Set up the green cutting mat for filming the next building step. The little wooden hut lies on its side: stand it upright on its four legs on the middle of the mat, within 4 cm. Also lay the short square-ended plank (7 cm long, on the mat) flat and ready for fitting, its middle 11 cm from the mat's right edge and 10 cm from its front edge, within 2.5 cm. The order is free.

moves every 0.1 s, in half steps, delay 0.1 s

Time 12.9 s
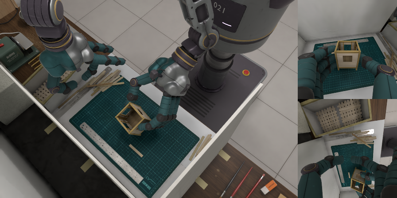C563 R435695364500600500576500565022t500473708i537664707m500524711r463664707e452538450 L489710342439557445434502575079t500555732i537447734m500448734r463448734e512558421

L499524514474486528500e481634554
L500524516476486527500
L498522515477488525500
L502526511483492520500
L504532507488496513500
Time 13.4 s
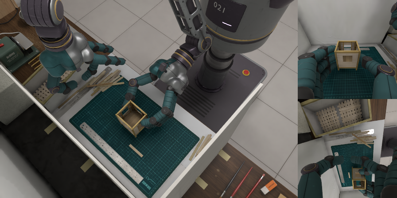C563 R436695364500600500576500565022t500473708i537664707m500524711r463664707e452538450 L488715344436530429426501567079t500555732i537447734m500448734r463448734e509586431

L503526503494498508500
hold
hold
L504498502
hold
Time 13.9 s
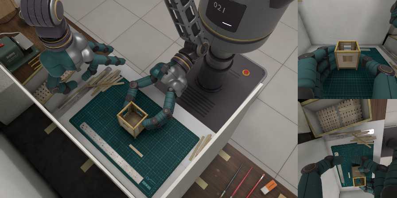C563 R436695364500600500576500565022t500473708i537664707m500524711r463664707e452538450 L489718345436526428425500566079t500555732i537447734m500448734r463448734e509593431

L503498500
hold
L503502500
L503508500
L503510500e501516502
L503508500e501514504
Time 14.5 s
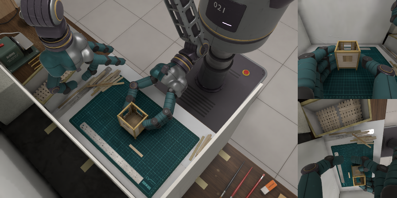C563 R436695364500600500576500565022t500473708i537664707m500524711r463664707e452538450 L489720345436526428425500566079t500555732i537447734m500448734r463448734e509595431

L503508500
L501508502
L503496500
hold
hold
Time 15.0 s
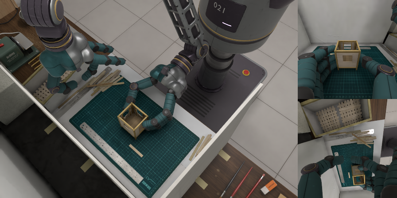C563 R436696364500600500576500565022t500473708i537664707m500524711r463664707e452538450 L489721345436526428425500566079t500555732i537448734m500448734r463448734e510596431

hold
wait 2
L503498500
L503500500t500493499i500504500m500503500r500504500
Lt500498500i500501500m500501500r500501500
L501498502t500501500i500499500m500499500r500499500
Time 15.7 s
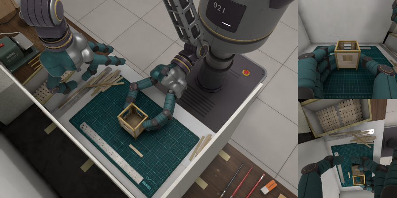C563 R436695364500600500576500565022t500473708i537664707m500524711r463664707e452538450 L489721345436526428425500566080t500556732i537447735m500447734r463447735e510596431

Lt500501500i500499500m500499500r500499500
Lt500502500i500498500m500498500r500498500
L503498500t500502500i500497500m500497500r500497500
Lt500506500i500494500m500494500r500494500
Lt500511500i500489500m500489500r500489500
Lt500513500i500488500m500488500r500488500
Lm500491500r500491500
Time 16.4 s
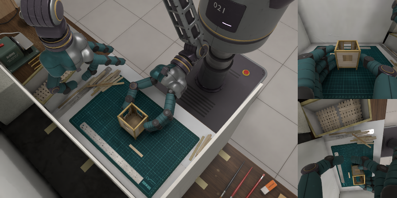C563 R436695364500600500576500565022t500473708i537664707m500524711r463664707e452538450 L489722345436526428425500566102t500566732i537436735m500436734r463436735e510596431

hold
Li500498500
hold
hold
L513490512502500499500
L528484529
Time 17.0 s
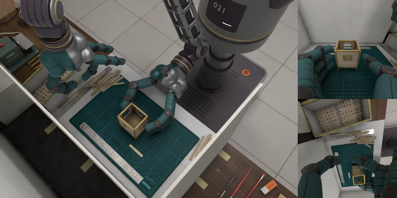C563 R435696364500600500576500565022t500473708i537664707m500524711r463664707e452538450 L489721346436526428425500566111t500571732i537432735m500432734r463432735e510595431

L544474547503500497500e499478523
L555468556506500495500e498466525
Re497508497 L563456554512500489500e498434515
Re497508497 L567448540520500483500e499402498
L558446518524500479500
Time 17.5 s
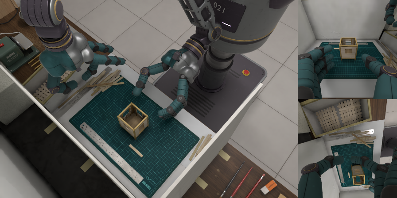C563 R436695364501600500576499565022t500473708i537664707m500524711r463664707e452538450 L505711359440542432425500567111t500571732i537432735m500432734r463432735e509580436

L551450500527500476500
L546452492527500476500e520360456
L545452490527498476500e532360464
L543454491526498478500e540358457
L542454493524498476500
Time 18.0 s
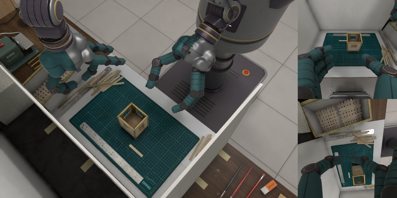C563 R436696364501600500576499565022t500473708i537664707m500524711r463664707e452539450 L516702358449566444426499567111t500571732i537432735m500432734r463432735e515545425

R510496494 L540456491524500476500
R523498480500504500500 L540456491526500478500
R535500470500508500500 L540458491524498479500
R547502456501510502500 L540458491526498478500e596380440
R557504447500510503500 L540456491526500478500
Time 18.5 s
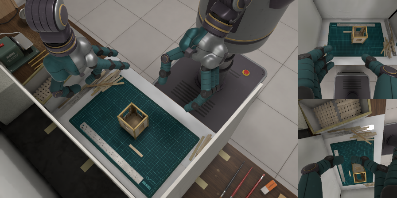C563 R442696358501600500579499561022t500473708i537664707m500524711r463664707e454539445 L526692357464585460425500566111t500571732i537432735m500432734r463432735e535511407

R568504438498512501500 L542454490527500476500
R574504432498512501500 L542454490529500475500
R575504428498514501500 L540454488527500476500
R577504424498514501500 L538456488526500478500
R578506426500514500500 L533464492523500480500
